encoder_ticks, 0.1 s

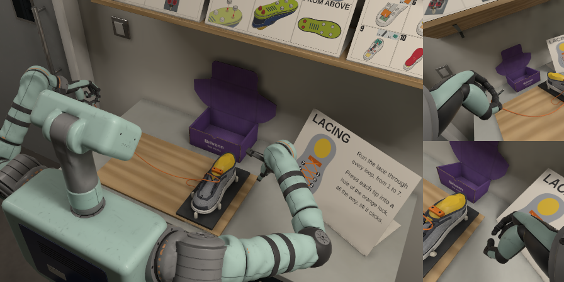R joints 52 46 -44 89 84 -80 75, 549 -156 163, -20 34 -92, 98 1 -21, 3, tips 14 28 90, 15 51 92, 5 37 62. L joints 13 54 28 111 107 -97 50, 440 395 329, 19 -47 -86, -98 -2 -21, 0, tips 16 -33 90, 16 -44 92, 6 -38 53. Torso joints 359. Base. Camera -366 -492 1150, 66 37 -65, 49 -87 0
2644,2573,1547,3062,3002,1136,2897,3,14,28,90,15,51,92,5,37,62,2200,2665,2362,3310,3265,942,2619,0,16,-33,90,16,-44,92,6,-38,53,359,0,0,2048

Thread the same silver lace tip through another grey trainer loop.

2644,2573,1547,3062,3003,1136,2897,3,14,28,90,15,51,92,5,37,62,2172,2614,2331,3350,3146,954,2581,0,18,-43,85,18,-34,85,6,-38,53,359,0,0,2048
